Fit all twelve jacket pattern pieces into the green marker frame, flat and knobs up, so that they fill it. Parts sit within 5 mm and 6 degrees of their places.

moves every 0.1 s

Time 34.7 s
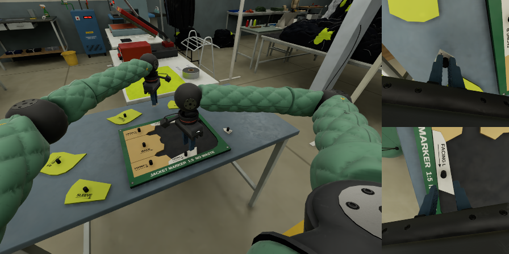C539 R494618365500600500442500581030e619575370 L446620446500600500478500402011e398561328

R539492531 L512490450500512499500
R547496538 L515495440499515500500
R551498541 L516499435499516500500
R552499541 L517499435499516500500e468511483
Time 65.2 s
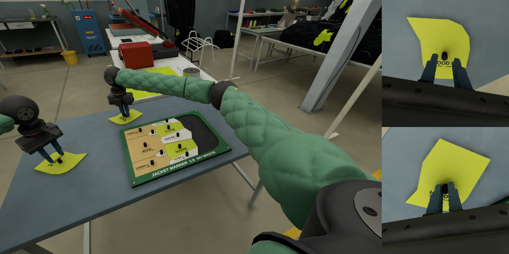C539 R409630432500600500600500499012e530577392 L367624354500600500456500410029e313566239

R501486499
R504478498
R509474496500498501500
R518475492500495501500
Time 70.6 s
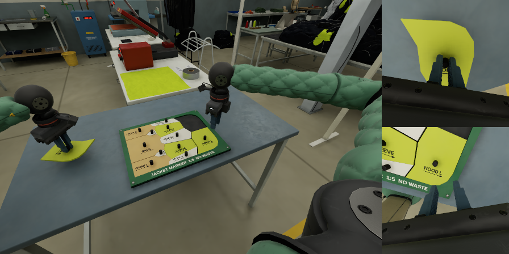C539 R523607386500600501553500585030e643560354 L380618361500600500479500402012e315565250

R550465495 L557497527500472500500
R552479495 L560498529501470500500
R547492495 L559498528501470500500
R538497495 L557499528501470500500
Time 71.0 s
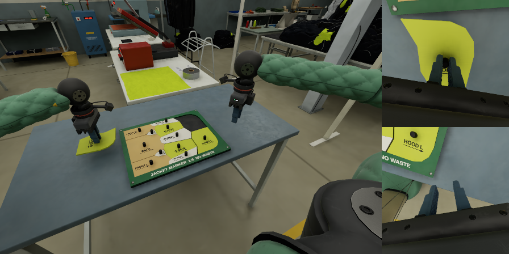C539 R541600385500600501553500585030e657554336 L400617372500600500515500401012e325566270

R529498496 L558499528500470500500
R519499497 L558499528500470500500
R510499498 L558498528501470500500
R504498499 L558498528501470500500
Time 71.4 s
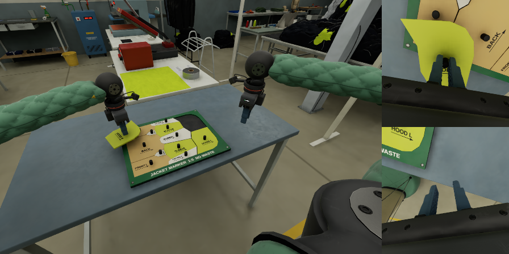C539 R550600384500600501553500585030e663551328 L427618386500600500559500419012e340568290

L559498528501470500500
L559498527501470500500
L559498528501470500500
L558498527501471499500
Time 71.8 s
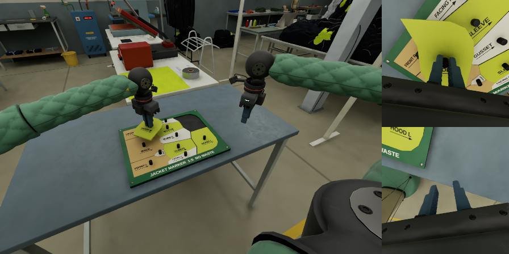C539 R550600384500600500553500585030e663551327 L451618397500600500587500451012e358569307

L559498528501470499500
L558498528500470500500
L559498528500470500500
L558498527501470500500
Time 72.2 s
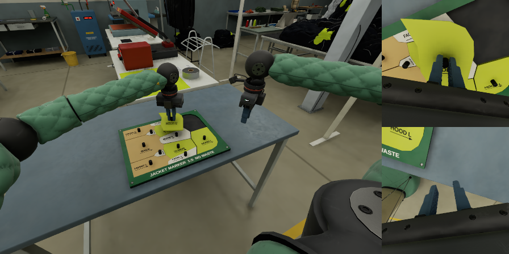C539 R549600384500600500553500585030e662551327 L475618409500600499600500491012e381570320

L554498526501472500500
R499498498 L547500522501476500500
L534504516501482500500
L522509510501488500500
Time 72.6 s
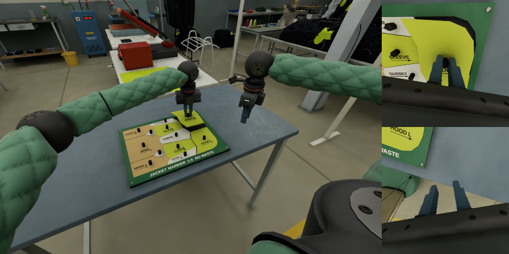C539 R549600383500600500553500585030e662551327 L491619417500600499598500520012e401570328

L511512506501493500500
L504515502
L500513499
L500507498
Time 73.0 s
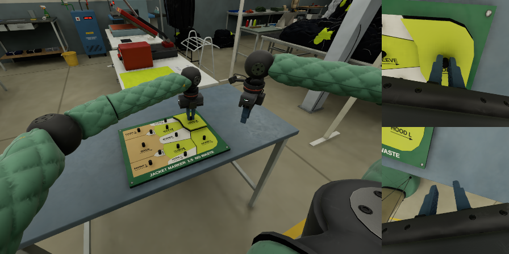C539 R549600383500600501553500585030e662551327 L495626419500600500596500526012e405573329

hold
L500498499
hold
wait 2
R498498498
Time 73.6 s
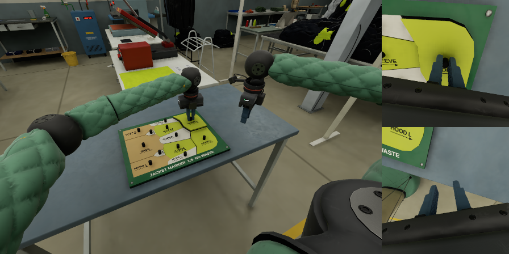C539 R549600383500600501553500585030e662551327 L495626419500600500597500526012e405573329

R497498498
R498498498
hold
hold
L499498499
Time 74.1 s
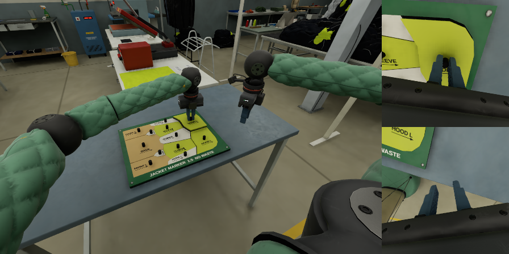C539 R548600383500600501553500585030e661551328 L495626419500600500597500526012e405573329

L498499500
hold
L499500499
L500501499
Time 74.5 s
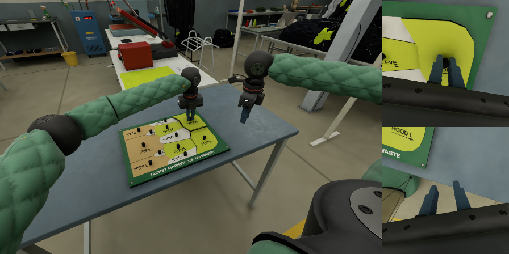C539 R548600383500600501553500585030e661551328 L494626419500600500597500526012e405573329

L500502499
L500502498
L500502498
L499502499
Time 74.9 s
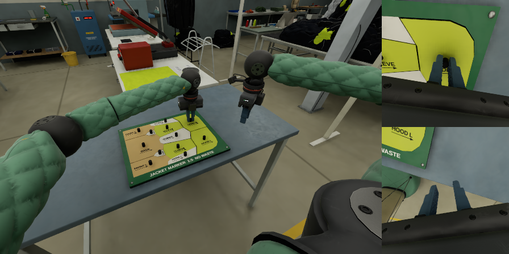C539 R548600383500600501553500585030e661551328 L494628419500600500597500526012e405574329

L499501499500500500518
hold
hold
hold
L500496499
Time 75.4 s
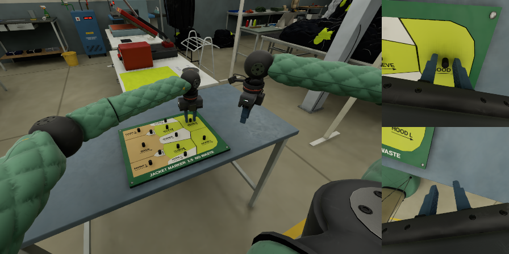C539 R548600383500600501553500585030e661551328 L494629419500600500597500526030e405574329

L500487498
L499477498
L494470496
L488467494
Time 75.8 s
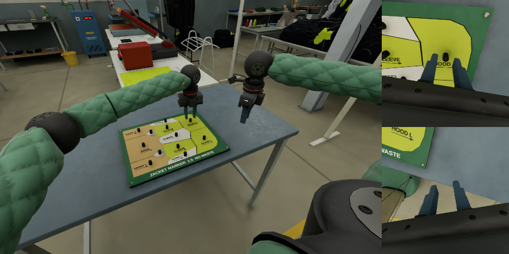C539 R548600383500600501553500585030e661551328 L494622419500600500597500526030e404571329

L477464490
L468462486
L457459482
L451461479
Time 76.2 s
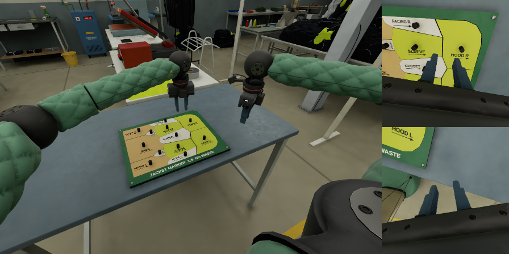C539 R548600383500600501553500585030e661551328 L482607414500600500597500526030e391563326

L453473480
L462487483e474502488
L476497489
L485499493
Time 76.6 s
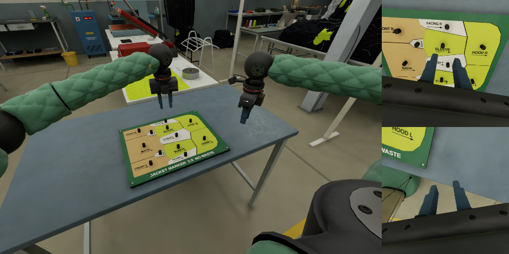C539 R549601383500600501553500585030e662551328 L466601408500600500597500526030e377563319

L493499496
hold
hold
hold
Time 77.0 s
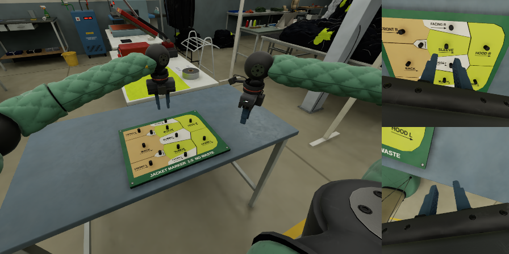C539 R549601383500600500553500585030e662551328 L464601407500600500597500526030e375563318

hold
hold
hold
hold
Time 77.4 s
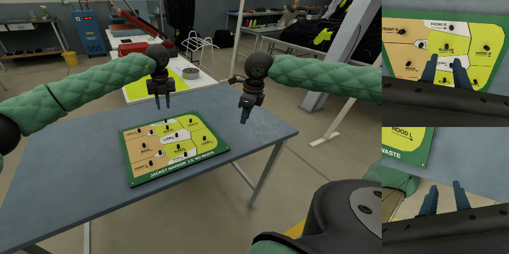C539 R549601383500600501553500585030e662551328 L464601407500600500597500526030e375563318

hold
hold
hold
hold
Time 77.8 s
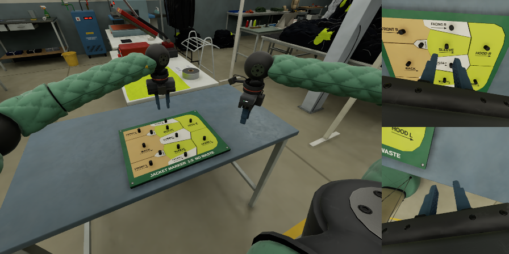C539 R549601383500600501553500585030e662551328 L464601407500600500597500526030e375563318

done
